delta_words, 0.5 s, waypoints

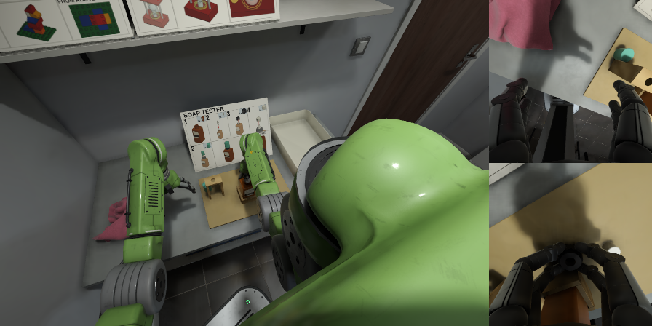R 28 816 537, 0 100 0, 100 0 -10, 12, tips 19 -14 146, 18 14 146, -18 16 146, -18 -16 146. L -256 657 349, 0 100 0, 75 0 66, 126, tips 18 74 147, 18 -74 147, -18 -74 147, -18 74 147. Base. Camera 1644, 0 79 62, 100 0 0

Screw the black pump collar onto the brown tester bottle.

R right 11 up 149 near 1 ccw 21 close 12t500510496i500485494m500486494r500515494 L right 0 B500500500
